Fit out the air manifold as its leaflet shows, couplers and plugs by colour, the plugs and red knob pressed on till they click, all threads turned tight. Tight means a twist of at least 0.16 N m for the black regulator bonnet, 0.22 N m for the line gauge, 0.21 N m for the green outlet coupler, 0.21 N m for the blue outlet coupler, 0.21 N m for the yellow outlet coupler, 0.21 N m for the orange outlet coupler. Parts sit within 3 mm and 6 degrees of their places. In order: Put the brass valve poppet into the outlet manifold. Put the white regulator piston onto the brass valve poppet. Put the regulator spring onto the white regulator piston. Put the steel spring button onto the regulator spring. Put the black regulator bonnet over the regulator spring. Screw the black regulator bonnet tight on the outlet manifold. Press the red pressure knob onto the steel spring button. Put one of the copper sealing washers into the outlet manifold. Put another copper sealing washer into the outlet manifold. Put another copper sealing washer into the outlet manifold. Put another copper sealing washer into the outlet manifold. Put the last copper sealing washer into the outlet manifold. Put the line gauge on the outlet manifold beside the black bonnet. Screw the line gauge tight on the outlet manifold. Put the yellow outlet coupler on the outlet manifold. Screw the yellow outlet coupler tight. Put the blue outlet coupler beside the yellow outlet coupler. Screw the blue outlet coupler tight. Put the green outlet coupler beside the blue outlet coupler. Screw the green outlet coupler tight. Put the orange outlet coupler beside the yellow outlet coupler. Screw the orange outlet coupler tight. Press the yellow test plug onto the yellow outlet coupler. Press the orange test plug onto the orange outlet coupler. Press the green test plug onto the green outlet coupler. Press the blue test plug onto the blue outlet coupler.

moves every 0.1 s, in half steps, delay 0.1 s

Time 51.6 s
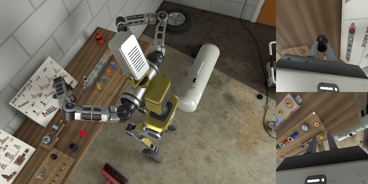C559 R441822548500600500573500568033e513774554 L343835448500600500432500573026e376765386

L540448574500460500500
L541456579500460500500
L544462583500460500500
L544468583500460500500
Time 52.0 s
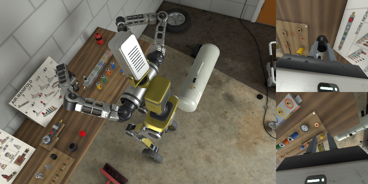C559 R441821548500600500573500568033e513774554 L352824464500600500413500549026e380759400

L543474580500460500500e527488572
L540482574500462500500e529492568
L530494557502470501500e523498551
L519504536502478501500
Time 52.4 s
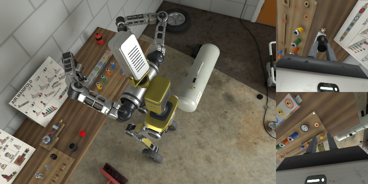C559 R441822548500600500573500568033e513774554 L361819481500600499402500522026e386758414

L508504515500488500500
L502502505
hold
hold
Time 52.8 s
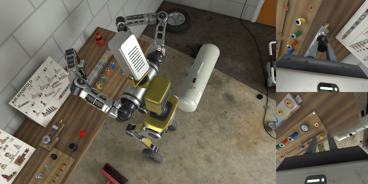C559 R441821548500600500573500568033e513774554 L363819484500600500401500515026e387759417

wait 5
L500504500
L500510500
L500516500
L500518500
